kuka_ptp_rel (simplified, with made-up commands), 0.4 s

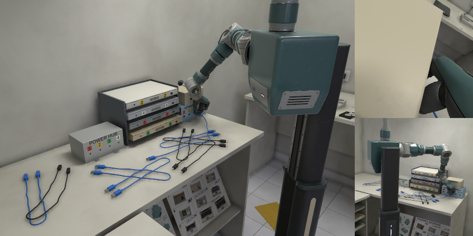R joints 72 99 -124 84 -123 59 -26, 157 -709 49, 12 -15 -98, -78 -63 0, 10, tips 15 35 124, 23 60 125, 7 60 125, -10 43 56, -22 42 51. Torso joints 827. Base. Camera 424 786 639, -9 -92 -38, -99 10 -1

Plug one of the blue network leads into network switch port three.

PTP_REL {A1 -0.04, A2 -0.83, A3 0.07, A4 -1.46, A5 0.92, A6 -0.34, A7 -0.86}
GRIP(0.0)
SET_thumb({thumb_x 0.3, thumb_y 2.2, thumb_z -1.5})
SET_index({index_x -0.2, index_y -1.4, index_z -0.1})
SET_middle({middle_x -0.3, middle_y -1.8, middle_z -1.2})
